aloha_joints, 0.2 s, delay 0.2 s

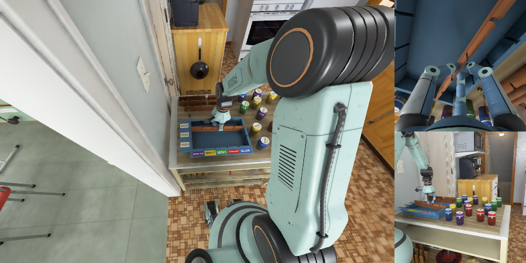R joints -7 26 110 -2 37 8, 443 59 78, -1 0 -100, 100 0 -1, 0, tips 0 -9 146, 4 5 145, -5 5 145. Torso joints 278. Base. Head -4 58. Camera 41 204 684, 53 -4 -85, -7 -100 0
[-0.128, 0.450, 1.924, -0.026, 0.640, 0.144, 0.00, 0.000, -0.009, 0.146, 0.004, 0.005, 0.145, -0.005, 0.005, 0.145, 0.278, 0.000, 0.000, 0.000, -0.071, 1.012]

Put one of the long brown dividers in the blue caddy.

[-0.128, 0.491, 1.928, -0.029, 0.595, 0.148, 0.28, 0.000, 0.021, 0.124, -0.028, -0.016, 0.112, 0.027, -0.015, 0.113, 0.278, 0.000, 0.000, 0.000, -0.073, 1.010]
